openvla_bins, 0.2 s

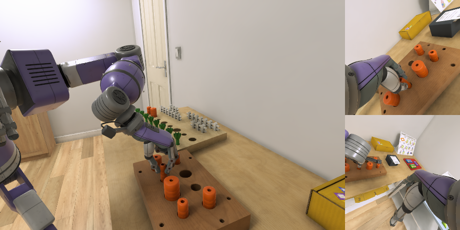R -308 23 321, 5 95 32, 84 13 -53, 96, tips 15 -12 123, 21 106 124, 4 106 125, -13 107 122. L -28 148 514, 9 93 35, -99 13 -9, 9, tips 15 -35 124, 24 -58 126, 6 -60 125, -10 -43 56. Base. Camera 391, -5 -94 -32

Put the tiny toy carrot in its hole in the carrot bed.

128 128 128 128 128 128 255 128 128 128 128 128 128 128 128 128 128 128 128 129 140 132 128 128 128 0 128 128 128 128 128 128 128 128 128 128 128 128 128 128 128
